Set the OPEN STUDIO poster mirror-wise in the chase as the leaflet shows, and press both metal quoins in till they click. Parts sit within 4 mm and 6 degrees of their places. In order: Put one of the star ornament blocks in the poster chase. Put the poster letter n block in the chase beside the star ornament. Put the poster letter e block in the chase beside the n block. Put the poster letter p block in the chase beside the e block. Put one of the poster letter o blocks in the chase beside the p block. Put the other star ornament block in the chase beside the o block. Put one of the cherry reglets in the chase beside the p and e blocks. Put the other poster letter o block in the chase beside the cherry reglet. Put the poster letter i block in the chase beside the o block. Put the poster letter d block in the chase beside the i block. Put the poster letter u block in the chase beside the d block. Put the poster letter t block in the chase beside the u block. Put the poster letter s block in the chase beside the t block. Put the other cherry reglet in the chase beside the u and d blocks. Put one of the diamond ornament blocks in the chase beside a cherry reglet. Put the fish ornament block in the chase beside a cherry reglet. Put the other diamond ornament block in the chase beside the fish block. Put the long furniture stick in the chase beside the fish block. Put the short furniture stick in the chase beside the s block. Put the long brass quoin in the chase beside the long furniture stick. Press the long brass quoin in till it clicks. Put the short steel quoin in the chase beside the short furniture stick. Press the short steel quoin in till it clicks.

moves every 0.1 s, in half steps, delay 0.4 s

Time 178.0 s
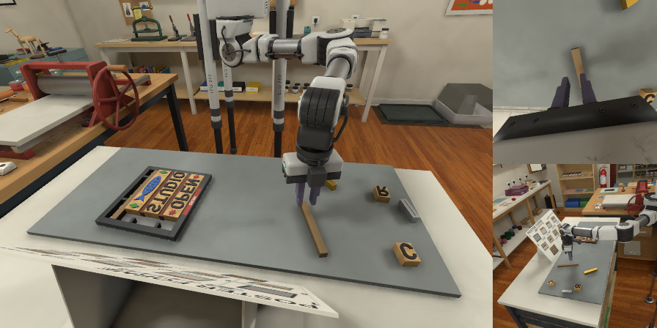C536 R529601346499600501600501508021e560533429

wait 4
R500510500498500499505
R500520500
R500530500
R500530500
R500526500
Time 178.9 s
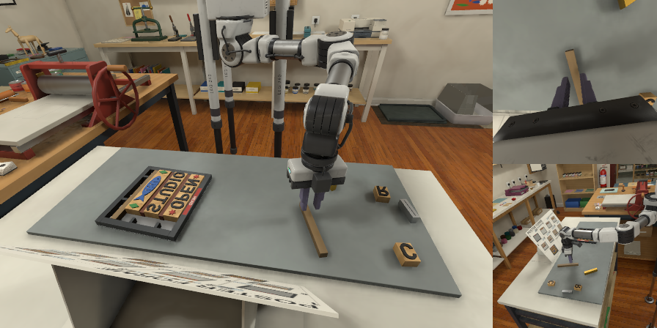C536 R531604346499600501600501509021e561535430

R500516500
R500508500e502514501
Re502510501
hold
hold
